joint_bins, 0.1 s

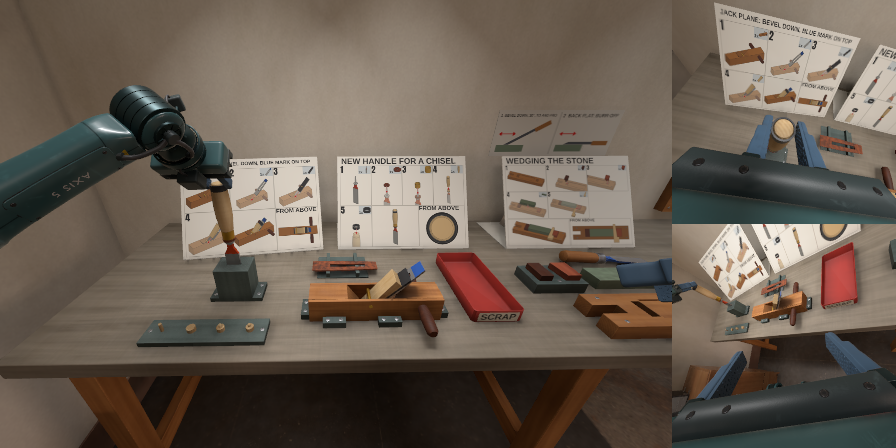R joints 112 128 -67 133 -55 78 17, 260 -392 274, 70 37 -61, 10 -90 -43, 110. L joints 94 24 -68 78 -125 76 41, 674 104 289, 76 -13 -64, -17 -99 1, 32. Torso joints 274. Base. Camera 119 -20 452, 87 -19 -45, -22 -98 0

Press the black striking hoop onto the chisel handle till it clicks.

128 128 128 128 128 128 128 255 127 128 128 129 127 128 129 0 128 128 128 128
